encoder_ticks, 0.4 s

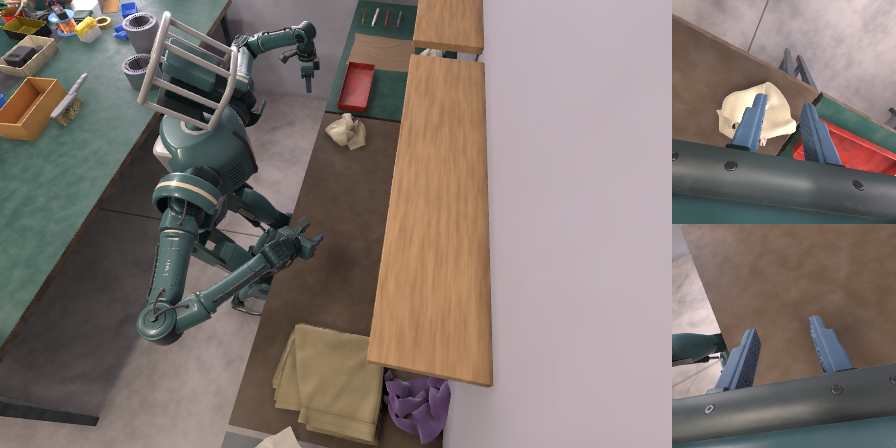R joints 70 83 -71 132 109 -45 -29, 374 -170 959, 27 72 -64, 94 -35 0, 50. L joints 110 109 -83 127 102 -115 34, 234 453 1000, 0 0 -100, -23 97 0, 34. Torso joints 327. Base. Camera 543 -713 1929, -9 52 -85, 99 17 0
2846,2988,1235,3555,3293,1541,1714,50,3303,3284,1109,3490,3204,739,2434,34,327,0,0,2048

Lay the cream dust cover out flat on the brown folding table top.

2848,2987,1237,3554,3294,1539,1716,50,3217,3225,1115,3490,3178,813,2438,40,326,0,0,2048
